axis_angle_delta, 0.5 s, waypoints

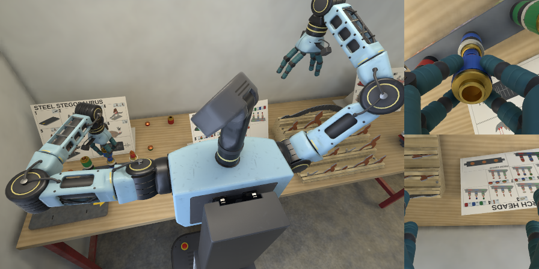R 328 -341 532, 0 0 -100, 0 100 0, 112, tips 19 -66 131, 19 66 131, -19 66 131, -19 -66 131. L 367 417 182, 0 0 -100, 50 87 0, 14, tips 18 15 130, 19 -15 130, -19 -15 130, -19 16 130. Base. Camera -267 162 922, 65 -17 -74, -21 -98 5

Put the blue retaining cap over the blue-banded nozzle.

right position: 0.0 0.0 0.0; rotation: 0.92 -0.39 0.03 0.1
left position: -0.1 0.0 -3.2; gripper: 0.0; thumb: -0.1 -0.9 -0.3; index: 0.1 1.6 -0.7; middle: 0.1 1.6 -0.6; ring: 0.1 -1.7 -0.8
base: 0.1 0.0 0.0
